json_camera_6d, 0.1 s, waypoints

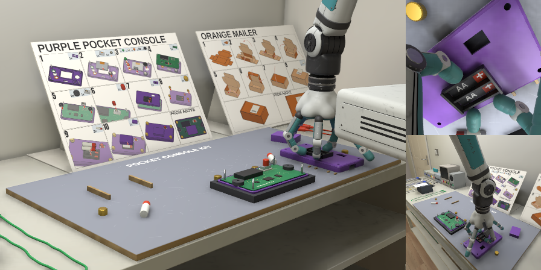R 256 44 1443, -2 97 25, -74 15 -66, 48, tips 0 -32 133, 113 -37 129, 19 26 133, -19 26 132, -112 -36 129. Base. Camera 424, 2 -97 -25
{"arm": {"position": [0.256, 0.044, 1.443], "rotation": [0.672, 0.197, -0.714, -0.740, 0.149, -0.655], "gripper": 0.048, "thumb": [0.000, -0.032, 0.133], "index": [0.113, -0.037, 0.129], "middle": [0.019, 0.026, 0.133], "ring": [-0.019, 0.026, 0.132], "little": [-0.112, -0.036, 0.129]}, "base": [0.000, 0.000, 0.000]}

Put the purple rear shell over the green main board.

{"arm": {"position": [0.256, 0.047, 1.443], "rotation": [0.669, 0.199, -0.717, -0.743, 0.149, -0.652], "gripper": 0.048, "thumb": [0.000, -0.032, 0.133], "index": [0.113, -0.037, 0.129], "middle": [0.019, 0.026, 0.133], "ring": [-0.019, 0.026, 0.133], "little": [-0.112, -0.036, 0.129]}, "base": [0.000, 0.000, 0.000]}
